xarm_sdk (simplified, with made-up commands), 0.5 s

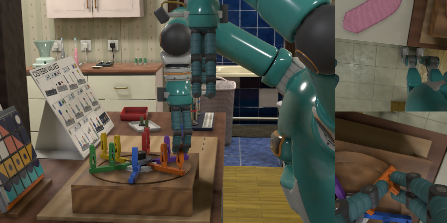R 395 75 148, -2 6 -100, -21 98 6, 1, tips 0 -11 145, 12 7 146, -12 7 146. L 345 296 324, 0 0 -100, 0 -100 0, 126, tips 0 75 145, 12 -74 147, -12 -74 147. Base. Camera 353 1223 466, 6 -98 -20, -100 -6 -2
right.set_servo_cartesian([395.0, 75.3, 147.6, 176.5, -0.4, -167.9])
right.set_gripper_position(8)
right.move_thumb(0.0, -11.3, 144.5)
right.move_index(11.5, 7.3, 146.4)
right.move_middle(-11.5, 6.7, 146.1)
left.set_servo_cartesian([344.5, 296.2, 324.3, 179.9, -0.1, 0.1])
left.set_gripper_position(850)
left.move_thumb(0.0, 75.1, 145.4)
left.move_index(11.5, -74.1, 146.5)
left.move_middle(-11.5, -74.1, 146.5)
base.move(0.0, 0.0, 0.0)

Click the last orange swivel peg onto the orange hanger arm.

right.set_servo_cartesian([394.6, 76.6, 131.4, 176.5, -0.4, -167.8])
right.set_gripper_position(0)
right.move_thumb(0.0, 4.9, 136.7)
right.move_index(11.5, -7.7, 139.3)
right.move_middle(-11.5, -6.1, 140.0)
